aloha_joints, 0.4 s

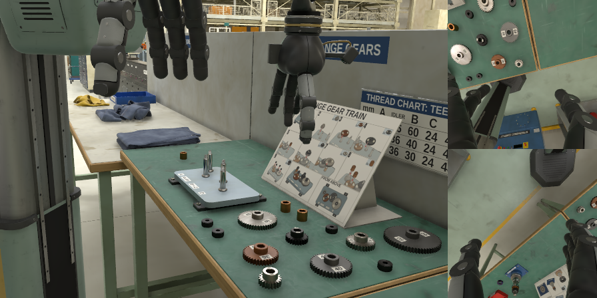R joints -5 122 11 130 -72 27 49, 376 -397 422, 0 0 -100, 0 100 0, 126, tips 0 -75 145, 23 74 147, 0 74 147, -23 74 147. L joints 110 3 -111 98 -67 18 -65, 469 -39 311, -1 1 -100, 36 -93 -1, 102, tips 0 62 146, 23 -100 131, 0 -58 147, -23 -100 131. Torso joints 938. Base. Camera 553 -763 450, -27 93 -25, 96 28 2
[1.928, 0.057, -1.945, 1.709, -1.177, 0.311, -1.130, 0.81, 0.000, 0.062, 0.146, 0.023, -0.100, 0.131, 0.000, -0.058, 0.147, -0.023, -0.100, 0.131, -0.089, 2.131, 0.197, 2.260, -1.253, 0.476, 0.849, 1.00, 0.000, -0.075, 0.145, 0.023, 0.074, 0.147, 0.000, 0.074, 0.147, -0.023, 0.074, 0.147, 0.938, 0.000, 0.000, 0.000]

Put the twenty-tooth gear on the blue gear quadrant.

[1.695, 0.029, -2.007, 1.670, -1.129, 0.086, -0.703, 0.61, 0.000, 0.052, 0.145, 0.023, -0.103, 0.128, 0.000, -0.041, 0.147, -0.023, -0.103, 0.128, -0.089, 2.131, 0.197, 2.260, -1.254, 0.476, 0.848, 1.00, 0.000, -0.075, 0.145, 0.023, 0.074, 0.147, 0.000, 0.074, 0.147, -0.023, 0.074, 0.147, 0.938, 0.000, 0.000, 0.000]
